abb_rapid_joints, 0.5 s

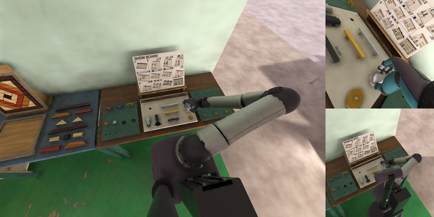R joints 76 71 40 111 -17 2 -70, 430 -170 928, -1 1 -100, 90 45 0, 24, tips 14 25 124, 23 63 124, 5 65 124, -10 42 56, -22 41 51. Torso joints 883. Base. Head -12 60. Camera 5 137 1752, 49 -10 -87, -20 -98 0
MoveAbsJ [75.5,70.9,39.9,110.9,-16.9,1.8,-70.2], vmax, fine, tool0;
g_MoveTo 23.9;
Set_thumb [14.4,25.2,124.0];
Set_index [23.2,63.2,124.3];
Set_middle [5.3,65.0,124.3];
Set_ring [-9.7,42.1,56.1];
Set_little [-21.6,41.2,51.0];
Set_torso [883.4];
Set_base [0.0,0.0,0.0];
Set_head [-11.5,60.1];

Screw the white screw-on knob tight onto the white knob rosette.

MoveAbsJ [55.9,67.9,35.5,122.0,34.2,-53.0,-41.4], vmax, fine, tool0;
g_MoveTo 9.0;
Set_thumb [18.9,52.9,114.9];
Set_index [22.1,54.5,122.1];
Set_middle [5.3,54.4,119.8];
Set_ring [-10.7,43.1,56.1];
Set_little [-21.6,42.2,51.0];
Set_base [0.1,0.1,0.0];
